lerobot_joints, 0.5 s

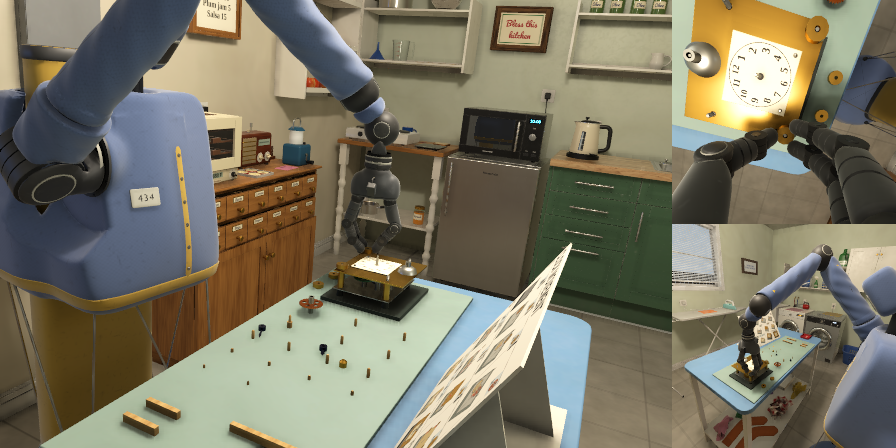R joints 140 -9 -118 106 -41 39 10, 552 261 104, -1 -1 -100, -94 -33 1, 12, tips 0 -19 176, 15 16 177, -15 16 177. Torso joints 454. Base. Camera 1141 -782 472, -53 81 -26, 82 57 8
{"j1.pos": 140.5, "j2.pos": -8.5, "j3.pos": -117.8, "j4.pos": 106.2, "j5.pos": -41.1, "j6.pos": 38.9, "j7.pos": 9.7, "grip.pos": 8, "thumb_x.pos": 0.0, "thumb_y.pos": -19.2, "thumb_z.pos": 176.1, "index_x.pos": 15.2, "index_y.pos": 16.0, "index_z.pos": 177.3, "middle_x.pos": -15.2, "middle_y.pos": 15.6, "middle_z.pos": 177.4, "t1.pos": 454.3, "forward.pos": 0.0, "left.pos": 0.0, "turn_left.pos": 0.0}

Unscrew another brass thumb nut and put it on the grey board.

{"j1.pos": 147.0, "j2.pos": -12.2, "j3.pos": -124.8, "j4.pos": 107.1, "j5.pos": -27.8, "j6.pos": 41.0, "j7.pos": -44.4, "grip.pos": 0, "thumb_x.pos": 0.0, "thumb_y.pos": -13.2, "thumb_z.pos": 174.5, "index_x.pos": 15.2, "index_y.pos": 13.9, "index_z.pos": 176.6, "middle_x.pos": -15.2, "middle_y.pos": 13.2, "middle_z.pos": 176.7, "t1.pos": 454.6, "forward.pos": -0.1, "left.pos": 0.0, "turn_left.pos": 0.0}
